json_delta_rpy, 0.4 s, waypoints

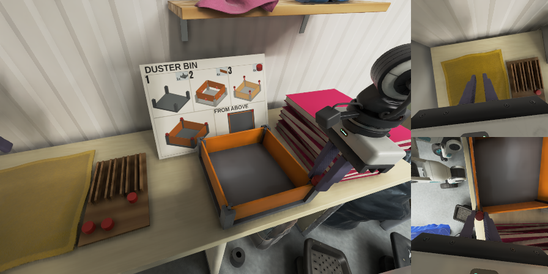R 299 -342 94, 0 0 -100, 97 -24 1, 24. L 534 373 164, 25 1 -97, 2 -100 0, 20. Base. Head -15 42. Camera 150 -21 438, 72 -19 -67, -26 -97 0

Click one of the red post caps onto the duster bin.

{"right": {"position": {"x": 0.1, "y": 0.0, "z": -13.1}, "rotation": {"roll": 0.1, "pitch": 0.5, "yaw": 0.0}, "grip": 0.11}, "left": {"position": {"x": 0.9, "y": -0.8, "z": 0.3}, "rotation": {"roll": 0.1, "pitch": 0.1, "yaw": 0.0}}, "base": {"forward": -0.1, "left": 0.0, "turn_left": 0.0}}
